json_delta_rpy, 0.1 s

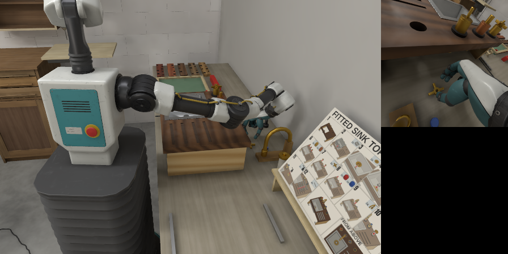R 298 -625 67, -19 13 -97, 59 81 0, 34, tips 15 23 124, 24 72 126, 7 71 125, -10 40 66, -22 39 59. Base. Camera -778 -360 786, 84 2 -54, 3 -100 1

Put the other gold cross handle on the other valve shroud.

{"arm": {"position": {"x": 0.4, "y": 0.7, "z": -10.4}, "rotation": {"roll": -0.2, "pitch": -0.3, "yaw": 0.0}, "grip": 0.40, "thumb": {"thumb_x": 0.0, "thumb_y": -3.1, "thumb_z": 0.0}, "index": {"index_x": 0.0, "index_y": 2.9, "index_z": 0.0}, "middle": {"middle_x": -1.0, "middle_y": 3.0, "middle_z": 0.0}}}
